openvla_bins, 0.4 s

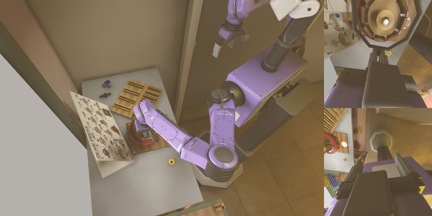R 290 -276 936, -2 52 86, 79 -51 33, 94. L -69 121 957, -2 52 85, 97 -21 15, 10. Base. Camera 1085, 2 -52 -86

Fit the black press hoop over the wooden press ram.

128 128 128 128 128 128 255 128 131 132 128 128 128 0 128 128 128
